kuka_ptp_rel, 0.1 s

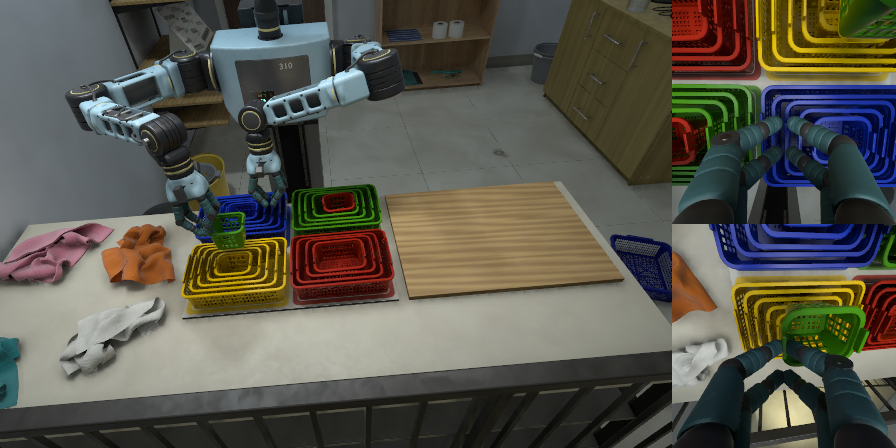R joints 95 48 -88 101 89 -82 -36, 528 -169 191, 21 12 -97, 0 99 13, 0, tips 19 -7 131, 19 8 131, -19 5 130, -19 -6 130. L joints 106 10 -104 111 -92 76 10, 378 -37 131, 22 0 -98, -1 -100 0, 4, tips 19 11 130, 19 -9 130, -19 -10 130, -19 10 130. Torso joints 671. Base. Camera 1191 114 806, -72 2 -70, 7 100 -5

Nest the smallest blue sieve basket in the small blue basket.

R: PTP_REL {A1 0.47, A2 2.95, A3 0.02, A4 5.71, A5 0.09, A6 -0.12, A7 2.57}
L: PTP_REL {A1 0.20, A2 5.89, A3 -0.70, A4 3.84, A5 -1.03, A6 -1.48, A7 -1.47}
L: GRIP(0.0)
L: SET_index({index_x 0.0, index_y 0.9, index_z -0.3})
L: SET_middle({middle_x 0.0, middle_y 1.4, middle_z -0.4})
L: SET_ring({ring_x 0.0, ring_y -1.4, ring_z -0.4})
